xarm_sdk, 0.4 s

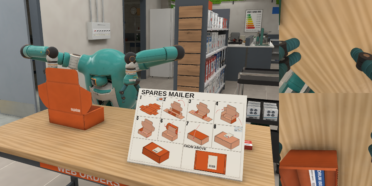R 430 -180 144, 9 1 -100, -98 16 -8, 126, tips 0 -75 146, 12 74 147, -12 74 147. L 378 308 115, 1 -1 -100, 76 -64 2, 75, tips 0 47 145, 12 -46 147, -12 -45 147. Base. Camera 1725 821 501, -92 -31 -24, -32 95 -1
right.set_servo_cartesian([429.7, -180.2, 143.5, -175.2, 1.2, -99.3])
right.set_gripper_position(850)
right.move_thumb(0.0, -75.5, 145.7)
right.move_index(11.5, 74.0, 146.7)
right.move_middle(-11.5, 74.4, 146.8)
left.set_servo_cartesian([377.8, 308.1, 115.4, 179.1, 0.3, 49.9])
left.set_gripper_position(509)
left.move_thumb(0.0, 47.0, 145.5)
left.move_index(11.5, -45.8, 146.8)
left.move_middle(-11.5, -45.4, 146.6)
base.move(0.0, 0.0, 0.0)

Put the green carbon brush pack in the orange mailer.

right.set_servo_cartesian([429.7, -180.2, 143.5, -175.2, 1.1, -99.3])
right.set_gripper_position(848)
right.move_thumb(0.0, -74.7, 146.1)
right.move_index(11.5, 74.2, 146.6)
right.move_middle(-11.5, 74.3, 146.9)
left.set_servo_cartesian([338.4, 387.6, 96.5, 179.4, 0.2, 41.0])
left.set_gripper_position(511)
left.move_thumb(0.0, 46.9, 145.4)
left.move_middle(-11.5, -45.3, 146.6)
